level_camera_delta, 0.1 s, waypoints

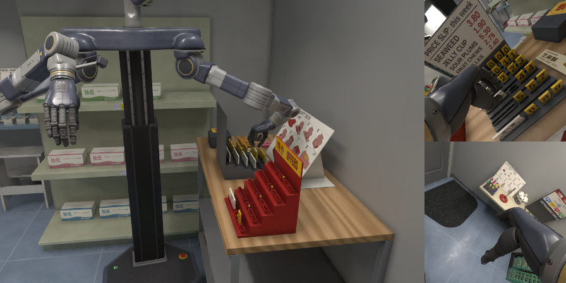R -363 285 818, 0 100 0, 25 0 -97, 96, tips 15 -12 123, 21 106 124, 4 106 125, -13 107 122, -28 104 102. L 216 573 1489, -16 99 1, 98 16 -9, 13, tips 15 -33 124, 24 -61 125, 7 -61 125, -10 -41 66, -21 -39 59. Base. Camera 700, 0 35 94, 100 -1 0

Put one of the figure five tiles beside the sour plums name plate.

R499500499 L506516521500481500500t500500500i500501500m500500500r500500499l500500500 B500500499
